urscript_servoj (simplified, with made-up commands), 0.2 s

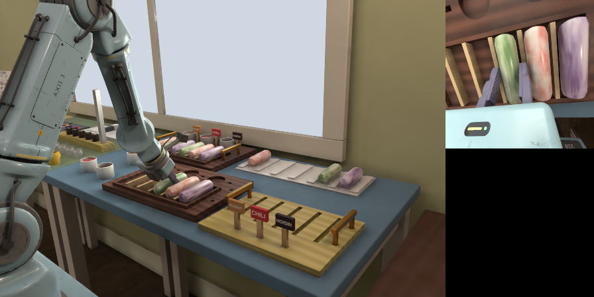R joints 4 25 20 134 52 -21 145, 514 87 49, 56 3 -82, 6 -100 0, 32. Torso joints 486. Base. Camera -89 -628 415, 72 63 -29, 65 -76 -5
servoj([0.0616, 0.4362, 0.3501, 2.3468, 0.9098, -0.3716, 2.5282])
rq_move(142)
set_torso([0.486])
set_base([0.000, 0.000, 0.0000])

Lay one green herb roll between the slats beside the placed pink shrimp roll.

servoj([0.0616, 0.4345, 0.3507, 2.3472, 0.9101, -0.3711, 2.5283])
rq_move(143)
